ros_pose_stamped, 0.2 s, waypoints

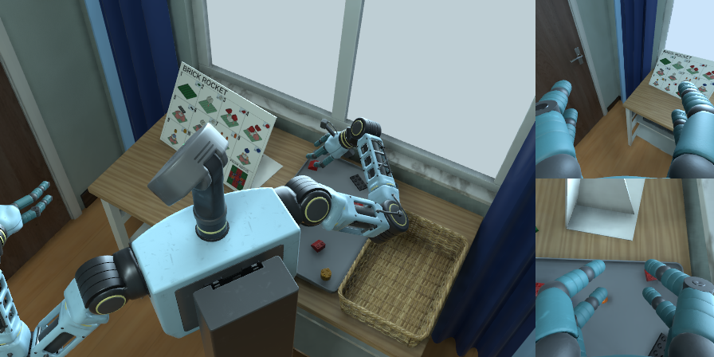R 417 -499 153, 52 36 -77, 56 -83 -1, 42, tips 19 -29 131, 19 29 131, -19 30 131, -19 -29 132. L 345 337 513, 87 -40 -27, -43 -90 -6, 112, tips 19 66 131, 19 -66 131, -19 -66 131, -19 66 131. Base. Camera -585 201 1467, 57 -30 -76, -46 -89 0
right_pose: {position: {x: 0.4171, y: -0.4986, z: 0.1531}, orientation: {x: -0.901, y: -0.274, z: -0.321, w: 0.101}}
right_gripper: {position: 0.0421}
right_thumb: {thumb_x: 0.0186, thumb_y: -0.0289, thumb_z: 0.1311}
right_index: {index_x: 0.0186, index_y: 0.0294, index_z: 0.1312}
right_middle: {middle_x: -0.0186, middle_y: 0.0295, middle_z: 0.1314}
right_ring: {ring_x: -0.0186, ring_y: -0.0293, ring_z: 0.1315}
left_pose: {position: {x: 0.3449, y: 0.3373, z: 0.5131}, orientation: {x: 0.773, y: -0.195, z: 0.594, w: 0.110}}
left_gripper: {position: 0.1117}
left_thumb: {thumb_x: 0.0186, thumb_y: 0.0661, thumb_z: 0.1310}
left_index: {index_x: 0.0186, index_y: -0.0661, index_z: 0.1310}
left_middle: {middle_x: -0.0186, middle_y: -0.0661, middle_z: 0.1310}
left_ring: {ring_x: -0.0186, ring_y: 0.0662, ring_z: 0.1310}
base: {forward: 0.0000, left: 0.0000, turn_left: 0.000}

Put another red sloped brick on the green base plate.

right_pose: {position: {x: 0.4172, y: -0.4974, z: 0.1537}, orientation: {x: -0.903, y: -0.271, z: -0.320, w: 0.098}}
right_gripper: {position: 0.0417}
left_pose: {position: {x: 0.3456, y: 0.3383, z: 0.5126}, orientation: {x: 0.773, y: -0.194, z: 0.594, w: 0.111}}
base: {forward: -0.0057, left: -0.0296, turn_left: 0.060}
